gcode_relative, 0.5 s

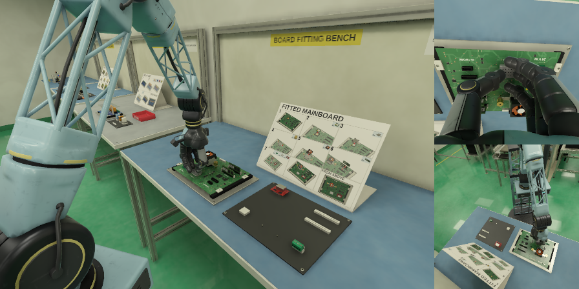R 659 -16 58, 3 4 -100, 53 84 5, 14, tips 0 -14 175, 30 4 176, 0 24 180, -30 5 175. Base. Camera -105 -378 527, 86 30 -41, 31 -95 -5

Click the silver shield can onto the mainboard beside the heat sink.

G91 G1 X0.1 Y-0.2 Z-8.8 A0.0 B0.0 C0.0 S0.0
